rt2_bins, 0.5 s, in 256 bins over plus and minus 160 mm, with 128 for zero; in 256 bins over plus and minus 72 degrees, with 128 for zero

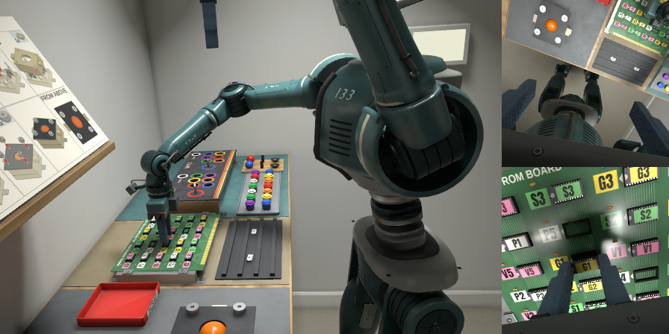R 533 -237 920, 1 1 -100, -14 -99 -1, 31. L 353 0 1438, 0 0 -100, 0 -100 0, 110. Base. Camera 339 830 1482, -5 -94 -34, -100 7 -7

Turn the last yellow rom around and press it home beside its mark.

0 129 127 113 127 129 127 221 128 128 128 128 128 128 0 128 128 128
